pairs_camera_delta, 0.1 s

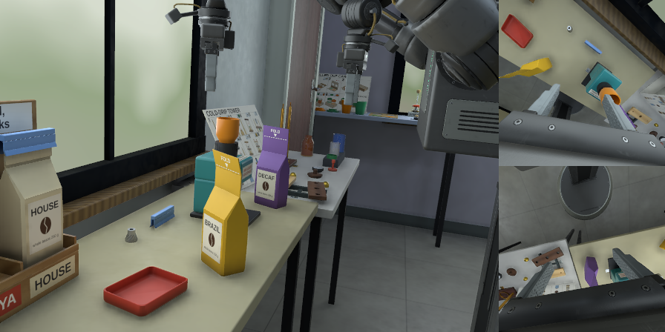R 257 -169 1143, -7 98 21, -31 18 -93, 110. L -82 -174 970, -7 98 21, -6 -21 98, 80. Base. Camera 364, 7 -98 -21

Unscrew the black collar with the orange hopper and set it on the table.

R: position x=+0 y=+0 z=+0 rotation rx=+0.0 ry=+0.0 rz=+0.1 | L: position x=+5 y=+0 z=+18 rotation rx=-2.0 ry=+27.8 rz=+6.0 | base forward=+0 left=+0 turn_left=+0.0
